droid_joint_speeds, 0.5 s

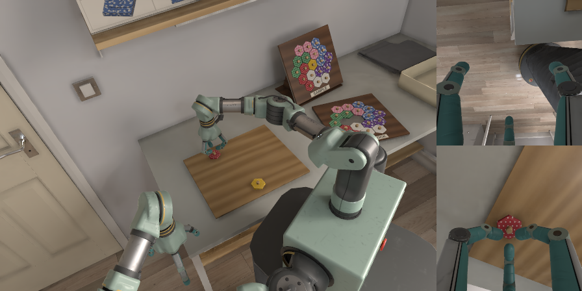R joints 85 24 -80 59 -137 116 21, 635 -209 843, 0 0 -100, -90 43 0, 23, tips 0 -20 132, 17 10 133, -17 10 133. L joints 96 56 -75 127 -122 131 -64, 375 253 958, 0 0 -100, 0 -100 0, 142, tips 0 82 147, 71 -41 147, -71 -41 147. Torso joints 263. Base. Camera -57 435 1781, 51 -50 -70, -78 -61 -14

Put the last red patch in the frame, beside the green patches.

[-0.06, 0.00, 0.01, 0.00, 0.00, -0.07, 0.03, 0.84, 0.000, 0.000, 0.000, 0.000, 0.000, 0.000, 0.000, 0.000, 0.000, 0.00, 0.00, 0.00, 0.00, 0.00, 0.00, 0.00, 0.00, 0.000, 0.000, 0.000, 0.000, 0.000, 0.000, 0.000, 0.000, 0.000, 0.000, 0.000, 0.000, 0.000]
